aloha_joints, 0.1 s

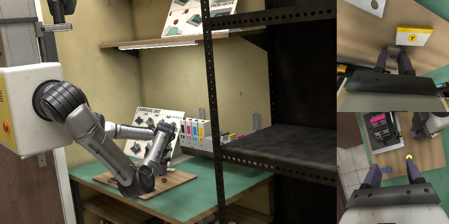R joints 29 4 -33 89 49 -87 131, 509 39 154, 1 62 -79, 100 -1 0, 62. L joints 54 10 -59 37 57 -82 37, 617 167 29, -16 -5 -99, 27 -96 0, 29. Torso joints 494. Base. Camera -376 -1344 678, 57 80 -20, 80 -59 -10
[0.940, 0.172, -1.027, 0.648, 0.988, -1.438, 0.653, 0.31, 0.512, 0.064, -0.574, 1.556, 0.863, -1.522, 2.286, 0.66, 0.494, 0.000, 0.000, 0.000]

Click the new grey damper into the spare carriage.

[0.930, 0.205, -1.005, 0.713, 1.008, -1.451, 0.658, 0.26, 0.544, 0.039, -0.557, 1.487, 0.892, -1.498, 2.242, 0.69, 0.494, 0.000, 0.000, 0.000]
